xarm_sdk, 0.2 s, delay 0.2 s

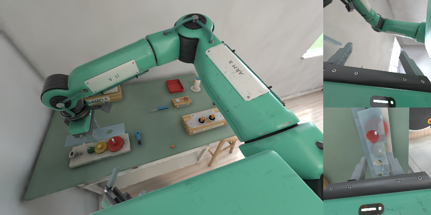R 428 150 133, 1 0 -100, -100 3 -1, 47. L 238 56 97, 48 -52 71, -80 -59 11, 110. Base. Head -17 48. Camera 127 -22 546, 64 -20 -74, -29 -96 0
right.set_servo_cartesian([428.4, 149.9, 133.1, -179.2, -0.2, -91.8])
right.set_gripper_position(367)
left.set_servo_cartesian([238.3, 56.0, 96.8, 8.6, -44.5, 120.4])
left.set_gripper_position(850)
base.move(0.0, 0.0, 0.0)
head.move(-16.9, 48.0)

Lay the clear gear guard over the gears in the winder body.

right.set_servo_cartesian([422.4, 155.6, 117.2, -179.7, -0.1, -90.1])
right.set_gripper_position(290)
left.set_servo_cartesian([239.0, 55.7, 96.7, 8.6, -44.6, 120.5])
base.move(0.0, -0.1, 0.0)
head.move(-16.8, 48.0)
